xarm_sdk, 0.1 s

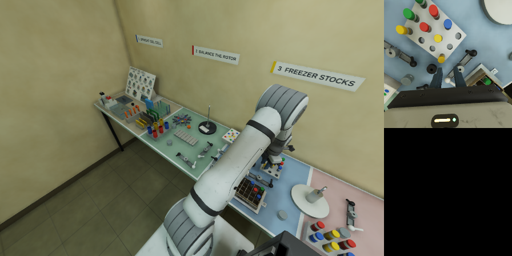R -40 -545 872, 0 0 -100, -72 69 0, 27. Base. Camera -23 86 1581, 48 -57 -67, -76 -64 0
arm.set_servo_cartesian([-39.7, -545.0, 871.6, 180.0, 0.3, -133.6])
arm.set_gripper_position(208)
base.move(0.0, 0.0, 0.0)

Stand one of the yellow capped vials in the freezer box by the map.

arm.set_servo_cartesian([-41.7, -567.2, 867.0, 180.1, 0.1, -133.6])
